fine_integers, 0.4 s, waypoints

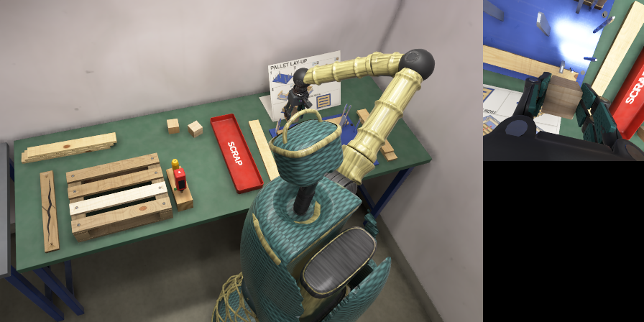R 543 -542 182, -1 0 -100, 35 94 0, 54. Base. Camera -232 554 1568, 41 -42 -81, -63 -77 7
54276,-54169,18180,-5613,-30850,42,5412,0,0,0

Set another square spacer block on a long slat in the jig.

54257,-53907,13026,-5489,-30858,52,4239,2,1,2
